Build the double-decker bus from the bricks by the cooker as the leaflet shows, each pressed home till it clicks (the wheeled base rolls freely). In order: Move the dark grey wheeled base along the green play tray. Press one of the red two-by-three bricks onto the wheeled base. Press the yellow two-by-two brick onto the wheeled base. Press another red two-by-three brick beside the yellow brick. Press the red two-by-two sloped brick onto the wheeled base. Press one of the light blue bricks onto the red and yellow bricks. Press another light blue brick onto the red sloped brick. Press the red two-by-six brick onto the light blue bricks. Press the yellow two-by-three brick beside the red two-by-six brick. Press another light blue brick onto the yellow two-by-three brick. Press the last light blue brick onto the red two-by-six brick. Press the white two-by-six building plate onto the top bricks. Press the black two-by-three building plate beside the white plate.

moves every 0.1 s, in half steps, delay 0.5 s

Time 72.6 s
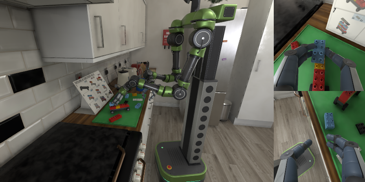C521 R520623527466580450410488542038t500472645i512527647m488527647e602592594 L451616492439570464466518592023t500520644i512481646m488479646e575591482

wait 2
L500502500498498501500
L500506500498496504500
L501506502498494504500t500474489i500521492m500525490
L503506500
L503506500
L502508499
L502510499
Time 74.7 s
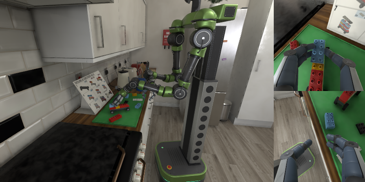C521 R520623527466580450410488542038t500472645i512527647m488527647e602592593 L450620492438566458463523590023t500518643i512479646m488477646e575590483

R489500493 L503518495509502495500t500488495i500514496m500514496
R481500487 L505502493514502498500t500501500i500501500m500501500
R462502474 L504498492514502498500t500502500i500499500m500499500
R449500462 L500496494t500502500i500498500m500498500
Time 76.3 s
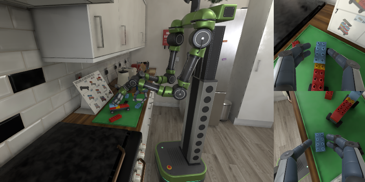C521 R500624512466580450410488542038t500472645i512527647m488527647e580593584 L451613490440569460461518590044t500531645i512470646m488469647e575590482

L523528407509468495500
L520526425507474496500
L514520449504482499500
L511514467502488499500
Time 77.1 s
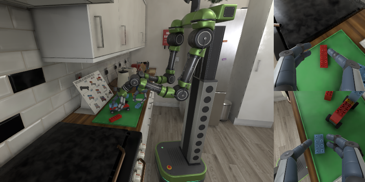C521 R500624512466580450410488542038t500472645i512527647m488527647e580593584 L459613457462578449430512571044t500531645i512470647m488470647e576591477

R501506502
R501516502
R501530502
R501540502
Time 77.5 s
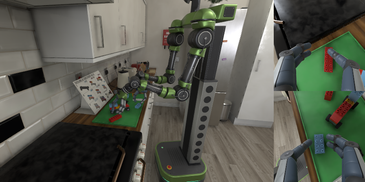C521 R500624512466580450410488542038t500472645i512527647m488527647e580593584 L460615454464578448428512569044t500531645i512470647m488470647e576591477

R503538500
R503528500
hold
R501506502
hold
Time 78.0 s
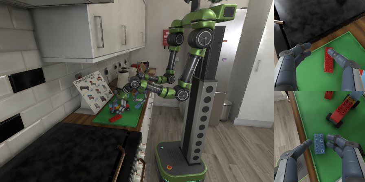C521 R500627512466580450410488542038t500472645i512527647m488527647e580593584 L460615454464578448428513569044t500531645i512470647m488470647e576591477

Rt500504500i500496500m500496500
Rt500510500i500495500m500490500
R502500499t500505500i500495500m500495500
Rt500505500i500495500m500495500
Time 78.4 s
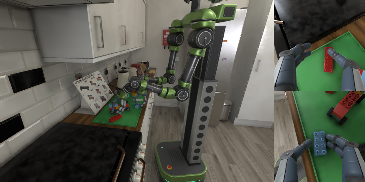C521 R500632512466580450410488542038t500472645i512527647m488527647e581593584 L460615454464578448428513569044t500531645i512470647m488470647e576591477

Rt500499500i500495500m500500499
Rt500501500i500499500m500498500
Rt500512496i500492498m500490497
Rt500522491i500486495m500483494
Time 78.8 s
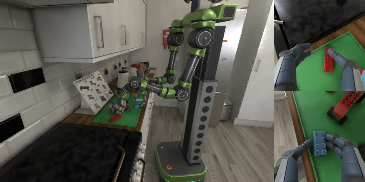C521 R500632512466580450410488542028t500477646i512523647m488522647e581593584 L460615454464578448428513569044t500531645i512470647m488470647e576591477

Rm500483494
hold
Rt500518493i500487495m500482494
Rt500520492i500485494m500480493
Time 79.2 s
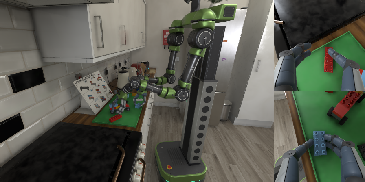C521 R500632512466580450410488542026t500478646i512520647m488522647e581593584 L460615454464578448428513569044t500531645i512470647m488470647e576591477

Rt500523490i500483493m500478492
Rt500525489i500481493m500476491
hold
Ri500480492
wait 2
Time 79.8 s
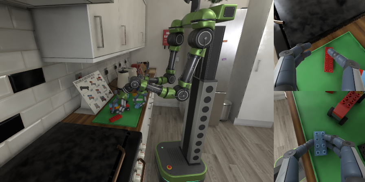C521 R499632512466580450410488542023t500480644i512519646m488522647e581593584 L460615454464578448428513569044t500531645i512470647m488470647e576591477

R500490500500502500500
R495476497500506500500
R482452491498514501500t500522491i500483494m500478492
R467432483500524503500t500517494i500487496m500482494
R455424475498534504500
R443428467500544506500
R436442465500548506500
R435456463500550506500
R433470465500550506500
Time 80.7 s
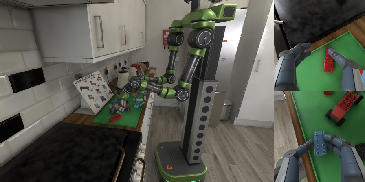C521 R497626511462579452413488548023t500480645i512519646m488522647e579593584 L460615454464578448428513569044t500531645i512470647m488470647e576591477

R433482465501550507500
R433492465501550507500
R436500465501548507500t500520491i500485494m500480492
R444508469501542504500t500523490i500483493m500478491
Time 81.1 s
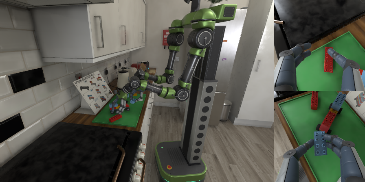C521 R488616506451578462426486566023t500480645i512519646m488522647e574592580 L460615454464578448428513569044t500531645i512470647m488470647e576591477

R455514475501534504500t500524490i500482493m500477491
R467514483501524504500t500524489i500481492
R478512490501516504500m500476490
R489506496500510503500t500519493i500485495m500480493
